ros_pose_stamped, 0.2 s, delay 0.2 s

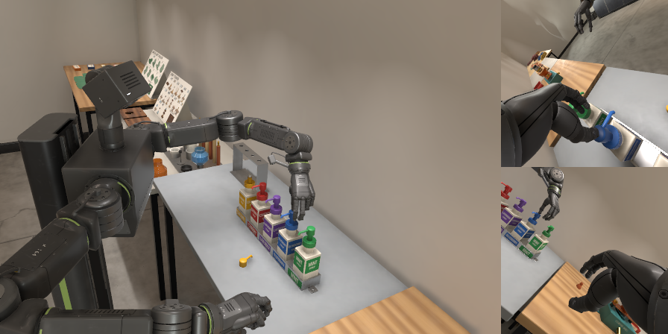R 419 -422 203, 46 27 -85, 73 43 53, 45, tips 13 11 105, 20 69 105, 5 68 106, -8 34 55, -18 33 50. L 562 -37 208, 1 2 -100, -8 100 2, 35, tips 13 -15 105, 20 -62 105, 5 -63 106, -9 -34 56, -18 -34 49. Base. Camera 367 -963 829, 5 89 -45, 100 -4 4
right_pose: {position: {x: 0.4190, y: -0.4223, z: 0.2031}, orientation: {x: 0.479, y: 0.834, z: 0.238, w: 0.137}}
right_gripper: {position: 0.0453}
right_thumb: {thumb_x: 0.0129, thumb_y: 0.0105, thumb_z: 0.1049}
right_index: {index_x: 0.0204, index_y: 0.0686, index_z: 0.1052}
right_middle: {middle_x: 0.0054, middle_y: 0.0683, middle_z: 0.1055}
right_ring: {ring_x: -0.0081, ring_y: 0.0340, ring_z: 0.0550}
right_little: {little_x: -0.0179, little_y: 0.0329, little_z: 0.0497}
left_pose: {position: {x: 0.5624, y: -0.0373, z: 0.2076}, orientation: {x: -0.039, y: 0.999, z: 0.008, w: 0.003}}
left_gripper: {position: 0.0346}
left_thumb: {thumb_x: 0.0129, thumb_y: -0.0152, thumb_z: 0.1050}
left_index: {index_x: 0.0201, index_y: -0.0621, index_z: 0.1052}
left_middle: {middle_x: 0.0051, middle_y: -0.0626, middle_z: 0.1056}
left_ring: {ring_x: -0.0085, ring_y: -0.0338, ring_z: 0.0557}
left_little: {little_x: -0.0184, little_y: -0.0336, little_z: 0.0489}
base: {forward: 0.0000, left: 0.0000, turn_left: 0.000}

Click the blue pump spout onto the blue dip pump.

right_pose: {position: {x: 0.4220, y: -0.4224, z: 0.2019}, orientation: {x: 0.479, y: 0.834, z: 0.238, w: 0.136}}
right_gripper: {position: 0.0451}
right_thumb: {thumb_x: 0.0127, thumb_y: 0.0109, thumb_z: 0.1048}
right_ring: {ring_x: -0.0082, ring_y: 0.0340, ring_z: 0.0544}
right_little: {little_x: -0.0177, little_y: 0.0331, little_z: 0.0495}
left_pose: {position: {x: 0.5618, y: -0.0235, z: 0.2124}, orientation: {x: -0.038, y: 0.999, z: -0.001, w: 0.001}}
left_gripper: {position: 0.0331}
left_thumb: {thumb_x: 0.0144, thumb_y: -0.0168, thumb_z: 0.1058}
left_index: {index_x: 0.0201, index_y: -0.0622, index_z: 0.1052}
left_middle: {middle_x: 0.0051, middle_y: -0.0627, middle_z: 0.1056}
left_ring: {ring_x: -0.0086, ring_y: -0.0339, ring_z: 0.0551}
left_little: {little_x: -0.0182, little_y: -0.0336, little_z: 0.0490}
base: {forward: -0.0001, left: 0.0000, turn_left: 0.000}
